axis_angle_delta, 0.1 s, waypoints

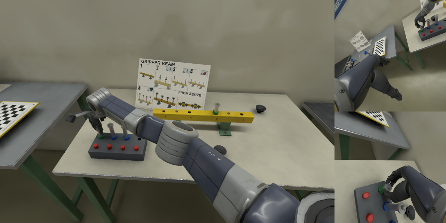R 696 123 108, 0 0 -100, 91 42 0, 18, tips 15 27 125, 25 61 125, 6 60 126, -9 40 59, -21 40 53. L 327 454 350, 0 0 -100, -100 0 0, 96, tips 15 12 123, 21 -106 124, 4 -106 125, -13 -107 122, -28 -104 102. Base. Head -17 39. Camera 116 -22 625, 74 -23 -63, -29 -96 0

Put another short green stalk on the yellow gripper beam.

right position: 0.0 0.0 0.1; rotation: 0.09 -0.15 -0.98 0.5; gripper: 0.4; thumb: 0.1 1.6 -0.4; index: -0.2 -0.7 -0.3; middle: 0.0 -0.7 -0.3; ring: -0.1 0.1 -0.2; little: 0.0 0.1 -0.1
left position: 0.0 0.0 0.0; rotation: 0.82 -0.57 -0.02 0.1
base: 0.0 0.1 0.0
head: 0.1 0.0
